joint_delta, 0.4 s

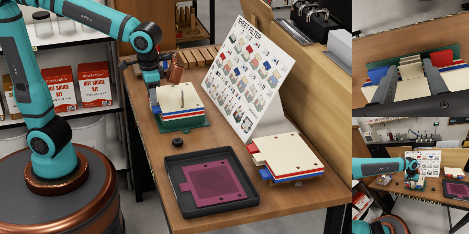R joints 44 -13 121 1 71 -34, 391 -309 75, 2 0 -100, 18 98 0, 42. Camera -73 -1692 897, 31 79 -52, 92 -39 -4

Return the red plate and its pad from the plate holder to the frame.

R541522426500552460500
